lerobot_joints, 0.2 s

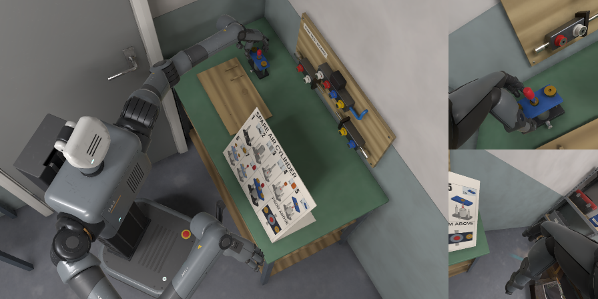R joints 72 47 -59 112 -130 89 -105, 505 3 295, 0 0 -100, 100 0 0, 96, tips 17 -13 122, 29 106 123, 6 107 125, -18 107 121. L joints -21 53 45 55 69 -50 -12, 206 850 94, 16 -10 -98, -62 -79 -2, 64, tips 17 -6 124, 27 -87 125, 6 -87 125, -13 -41 67. Torso joints 730. Camera 621 -265 1745, -20 35 -91, 91 41 -4
{"right_j1.pos": 71.6, "right_j2.pos": 46.5, "right_j3.pos": -59.3, "right_j4.pos": 111.7, "right_j5.pos": -129.9, "right_j6.pos": 89.4, "right_j7.pos": -105.2, "right_grip.pos": 100, "right_thumb_x.pos": 16.8, "right_thumb_y.pos": -12.7, "right_thumb_z.pos": 121.9, "right_index_x.pos": 29.1, "right_index_y.pos": 105.9, "right_index_z.pos": 123.5, "right_middle_x.pos": 5.6, "right_middle_y.pos": 107.0, "right_middle_z.pos": 124.6, "right_ring_x.pos": -18.0, "right_ring_y.pos": 106.8, "right_ring_z.pos": 121.1, "left_j1.pos": -21.3, "left_j2.pos": 52.6, "left_j3.pos": 45.0, "left_j4.pos": 55.4, "left_j5.pos": 69.2, "left_j6.pos": -49.7, "left_j7.pos": -12.0, "left_grip.pos": 67, "left_thumb_x.pos": 16.9, "left_thumb_y.pos": -6.2, "left_thumb_z.pos": 123.8, "left_index_x.pos": 27.2, "left_index_y.pos": -87.0, "left_index_z.pos": 125.0, "left_middle_x.pos": 5.6, "left_middle_y.pos": -87.2, "left_middle_z.pos": 125.3, "left_ring_x.pos": -13.1, "left_ring_y.pos": -40.7, "left_ring_z.pos": 66.7, "t1.pos": 730.3}

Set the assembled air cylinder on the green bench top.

{"right_j1.pos": 71.6, "right_j2.pos": 46.5, "right_j3.pos": -59.3, "right_j4.pos": 111.7, "right_j5.pos": -129.9, "right_j6.pos": 89.4, "right_j7.pos": -105.2, "right_grip.pos": 100, "right_thumb_x.pos": 16.8, "right_thumb_y.pos": -12.7, "right_thumb_z.pos": 121.9, "right_index_x.pos": 29.1, "right_index_y.pos": 105.9, "right_index_z.pos": 123.5, "right_middle_x.pos": 5.6, "right_middle_y.pos": 107.0, "right_middle_z.pos": 124.6, "right_ring_x.pos": -18.0, "right_ring_y.pos": 106.8, "right_ring_z.pos": 121.1, "left_j1.pos": -24.7, "left_j2.pos": 53.1, "left_j3.pos": 47.3, "left_j4.pos": 60.7, "left_j5.pos": 68.7, "left_j6.pos": -52.5, "left_j7.pos": -8.1, "left_grip.pos": 67, "left_thumb_x.pos": 17.0, "left_thumb_y.pos": -6.3, "left_thumb_z.pos": 123.9, "left_index_x.pos": 27.7, "left_index_y.pos": -87.7, "left_index_z.pos": 125.0, "left_middle_x.pos": 5.6, "left_middle_y.pos": -87.0, "left_middle_z.pos": 125.3, "left_ring_x.pos": -13.3, "left_ring_y.pos": -40.7, "left_ring_z.pos": 66.8, "t1.pos": 730.3}
